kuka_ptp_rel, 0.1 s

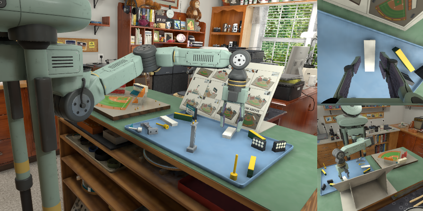R joints -13 110 92 81 70 92 -85, 731 -277 46, 0 0 -100, 30 -95 0, 50. Torso joints 607. Base. Camera -66 -699 349, 67 69 -27, 73 -68 5

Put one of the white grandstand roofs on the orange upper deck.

GRIP(47.0)
